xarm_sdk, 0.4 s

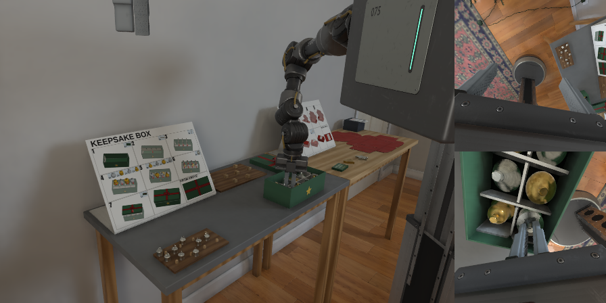R 151 -455 64, 0 0 -100, -94 35 0, 11. L 570 118 574, 1 0 -100, 0 -100 0, 110. Base. Camera 484 586 546, -9 -95 -31, -100 9 3
right.set_servo_cartesian([151.2, -455.1, 64.3, -179.9, 0.0, -110.4])
right.set_gripper_position(81)
left.set_servo_cartesian([570.3, 117.6, 573.8, 180.0, -0.4, -0.1])
left.set_gripper_position(850)
base.move(0.0, 0.0, 0.0)

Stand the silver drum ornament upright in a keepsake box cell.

right.set_servo_cartesian([151.1, -455.1, 62.9, -180.0, 0.0, -110.3])
right.set_gripper_position(159)
left.set_servo_cartesian([570.3, 117.5, 573.5, 180.1, -0.4, -0.1])
base.move(0.0, 0.1, 0.0)
